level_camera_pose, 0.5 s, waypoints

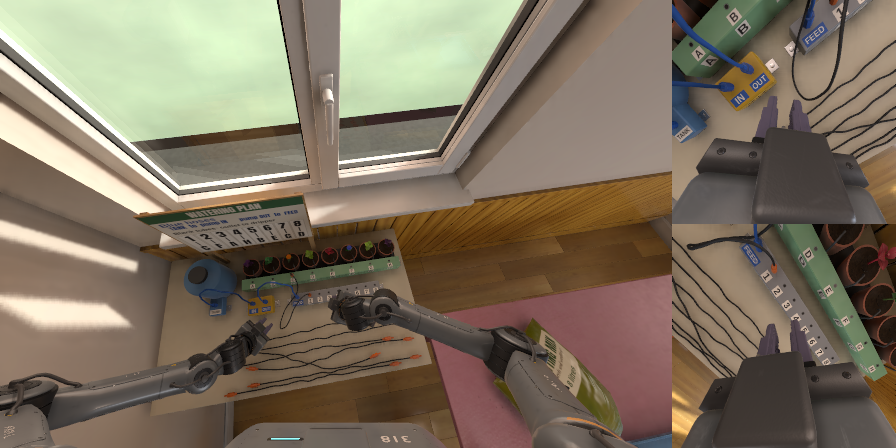R -3 842 67, -28 94 21, 29 -12 95, 20. L -260 907 -6, 15 91 38, 78 13 -62, 20. Base. Head 0 66. Camera 1018, 0 91 41, 100 0 0
R499710267472594521529488595020 L435727249515591538578513438020 B500500500 E500500

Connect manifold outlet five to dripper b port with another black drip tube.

R532717262505600507492493599020 L420726236495600508543509410020
